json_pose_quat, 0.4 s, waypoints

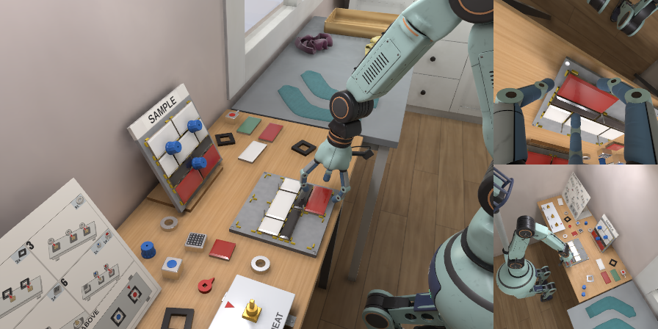R 342 -81 42, 14 4 -99, -1 100 4, 74, tips 0 -45 146, 39 22 147, -39 22 146. Base. Camera 213 735 732, 31 -73 -61, -92 -39 -1
{"arm": {"position": [0.342, -0.081, 0.042], "rotation": [0.070, -0.002, 0.997, 0.021], "gripper": 0.074, "thumb": [0.000, -0.045, 0.146], "index": [0.039, 0.022, 0.147], "middle": [-0.039, 0.022, 0.146]}, "base": [0.000, 0.000, 0.000]}

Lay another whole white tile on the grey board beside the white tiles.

{"arm": {"position": [0.351, -0.084, 0.064], "rotation": [0.071, 0.050, 0.996, 0.018], "gripper": 0.070, "thumb": [0.000, -0.043, 0.146], "index": [0.038, 0.022, 0.146], "middle": [-0.038, 0.022, 0.146]}}
